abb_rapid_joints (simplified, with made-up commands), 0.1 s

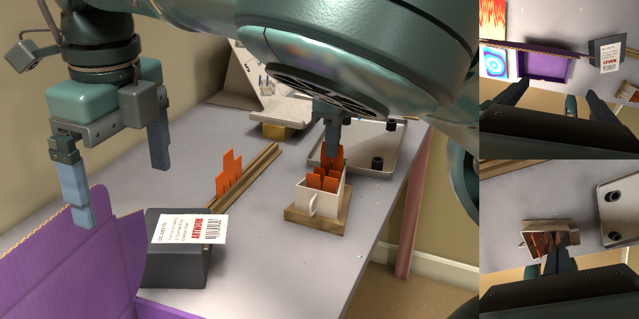R joints 97 42 -102 124 -90 81 -99, 358 -135 120, 0 -1 -100, 0 -100 1, 2. L joints -28 129 33 101 123 -83 29, 429 331 288, 0 0 -100, 0 -100 0, 110. Torso joints 373. Base. Camera 110 656 555, 43 -76 -48, -88 -47 -4
T_ROB_R: MoveAbsJ [97.5,42.1,-102.4,123.8,-89.7,81.4,-99.1], v10, fine, tool0;
T_ROB_R: g_MoveTo 1.6;
T_ROB_L: MoveAbsJ [-27.8,129.1,33.1,100.9,123.3,-83.1,29.2], v10, fine, tool0;
T_ROB_L: g_MoveTo 110.0;
Set_torso [373.1];
Set_base [0.0,0.0,0.0];

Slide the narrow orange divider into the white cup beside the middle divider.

T_ROB_R: MoveAbsJ [95.1,41.8,-103.9,123.4,-92.9,79.6,-98.6], v150, fine, tool0;
T_ROB_R: g_MoveTo 0.0;
T_ROB_L: MoveAbsJ [-27.8,129.1,33.1,100.8,123.3,-83.1,29.2], v10, fine, tool0;
Set_base [-0.2,-0.3,0.0];
